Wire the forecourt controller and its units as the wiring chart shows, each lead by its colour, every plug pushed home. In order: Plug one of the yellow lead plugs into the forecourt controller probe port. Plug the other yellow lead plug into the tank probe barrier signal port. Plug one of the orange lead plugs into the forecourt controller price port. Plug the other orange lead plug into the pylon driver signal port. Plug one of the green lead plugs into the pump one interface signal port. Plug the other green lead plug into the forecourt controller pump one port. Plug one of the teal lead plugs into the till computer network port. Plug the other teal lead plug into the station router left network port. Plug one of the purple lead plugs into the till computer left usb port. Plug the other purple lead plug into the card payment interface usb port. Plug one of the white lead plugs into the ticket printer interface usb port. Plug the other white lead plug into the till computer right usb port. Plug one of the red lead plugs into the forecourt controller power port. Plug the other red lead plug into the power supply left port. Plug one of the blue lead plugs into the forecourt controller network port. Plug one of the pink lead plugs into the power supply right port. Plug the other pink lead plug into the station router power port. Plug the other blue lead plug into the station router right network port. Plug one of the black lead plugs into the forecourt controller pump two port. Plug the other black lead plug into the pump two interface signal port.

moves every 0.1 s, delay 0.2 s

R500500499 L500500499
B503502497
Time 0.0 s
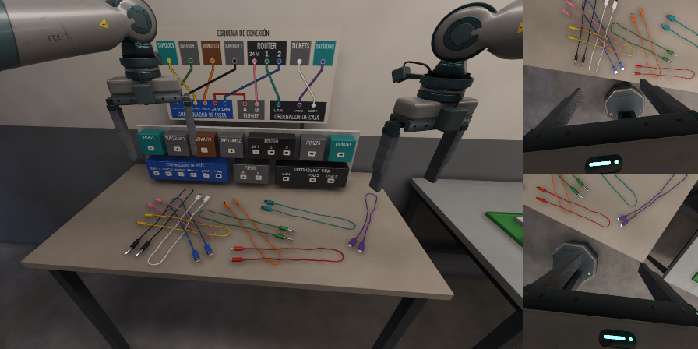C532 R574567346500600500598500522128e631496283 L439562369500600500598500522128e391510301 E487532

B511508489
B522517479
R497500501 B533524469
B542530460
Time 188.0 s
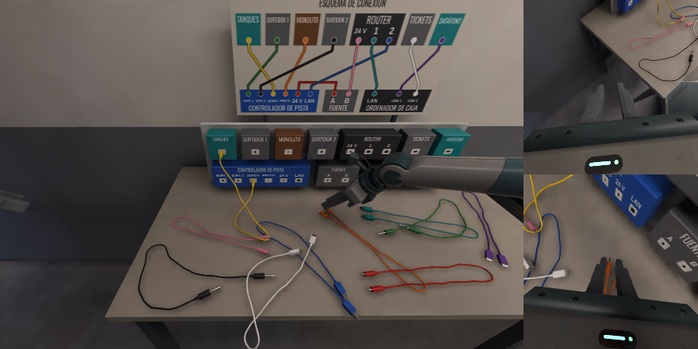C536 R555637388459582540570500571020e637552303 L360590343533582547582500443029e330561231 E500536

R500524499e496510505
R500518499e497508504
hold
R500505499
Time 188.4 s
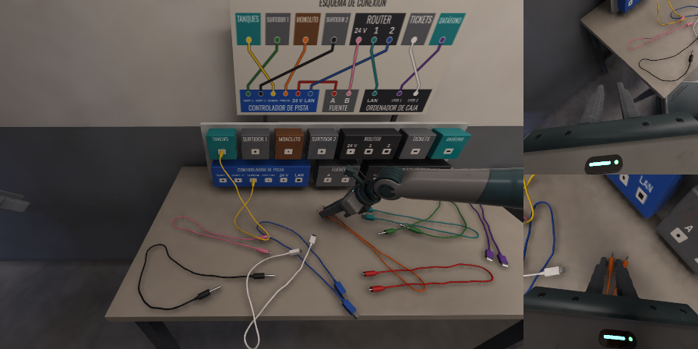C536 R554646387459582540570500572020e636557305 L360590343533582547582500443029e330561230 E500536

hold
hold
R500503499500500500480
hold
hold
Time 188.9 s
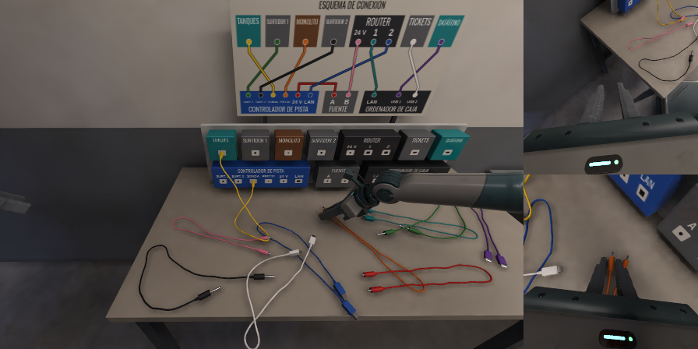C536 R554647388458582540570500572018e636558305 L360591343533582547582500443029e330561230 E500536

hold
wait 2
R501492498
R501479498500502499500
R496460501500507500500
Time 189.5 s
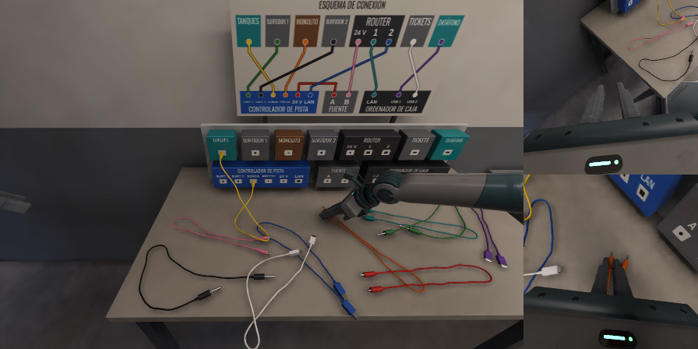C536 R554647387458581540570500572010e636558305 L360591343533582547582500443029e330561231 E500536

R488448504500513500500
R472453510500520500500e482485517
R456466516500525500500e468493531
R444482518500528500500
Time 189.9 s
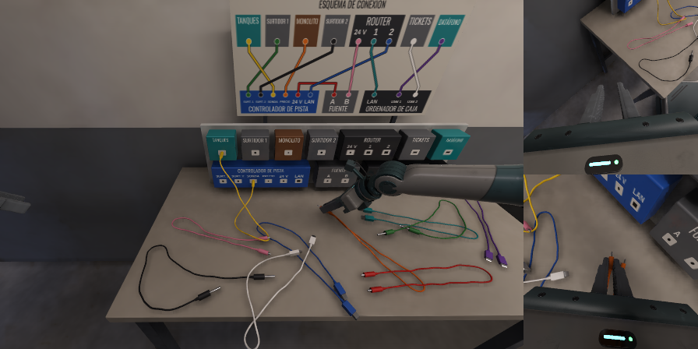C536 R552635388462582544576500565010e635552305 L360590343533582547582500443029e330561230 E500536

R439492518501530500500
R437501515501530500500
R436505514501530501500e420510549
R435509516501528501500e416512544
